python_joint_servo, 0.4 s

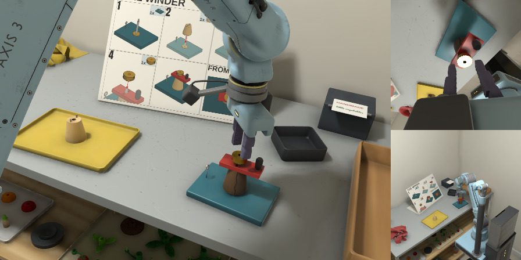R joints 15 28 -10 103 -9 58 8, 516 -186 934, 0 1 -100, -79 -62 -1, 33. Torso joints 452. Base. Camera -37 -313 1287, 80 30 -52, 40 -92 7
arm.servo_j([0.261, 0.482, -0.176, 1.798, -0.158, 1.018, 0.142])
arm.gripper.move(0.033)
torso.move(0.452)
base.move(0.000, 0.000, 0.000)

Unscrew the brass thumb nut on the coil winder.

arm.servo_j([0.125, 0.521, -0.402, 1.774, -0.025, 1.044, 0.938])
